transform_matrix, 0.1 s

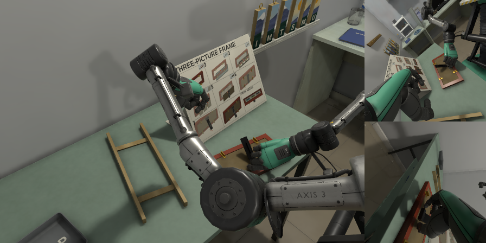R 371 -22 31, 60 -22 -77, 34 94 0, 25, tips 15 19 124, 15 75 126, 6 43 72, -9 40 62, -21 39 57. L 522 134 233, 1 0 -100, 18 98 0, 22, tips 16 -21 106, 17 -72 108, 7 -43 74, -10 -40 66, -22 -39 59. Base. Camera 134 622 743, 49 -58 -64, -76 -65 0
right matrix: -0.720 0.341 0.604 0.371 0.263 0.940 -0.217 -0.022 -0.642 0.003 -0.767 0.031; gripper: 0.025; thumb: 0.015 0.019 0.124; index: 0.015 0.075 0.126; middle: 0.006 0.043 0.072; ring: -0.009 0.040 0.062; little: -0.021 0.039 0.057
left matrix: -0.984 0.179 0.006 0.522 0.179 0.984 -0.002 0.134 -0.006 -0.001 -1.000 0.233; gripper: 0.022; thumb: 0.016 -0.021 0.106; index: 0.017 -0.072 0.108; middle: 0.007 -0.043 0.074; ring: -0.010 -0.040 0.066; little: -0.022 -0.039 0.059
base: 0.000 0.000 0.000

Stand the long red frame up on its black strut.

right gripper: 0.026; thumb: 0.015 0.018 0.124; middle: 0.006 0.043 0.073; ring: -0.010 0.041 0.064; little: -0.021 0.039 0.059
left matrix: -0.984 0.180 0.005 0.522 0.180 0.984 -0.002 0.134 -0.006 -0.001 -1.000 0.233; index: 0.016 -0.072 0.108; middle: 0.007 -0.044 0.073; ring: -0.010 -0.041 0.066; little: -0.021 -0.039 0.059
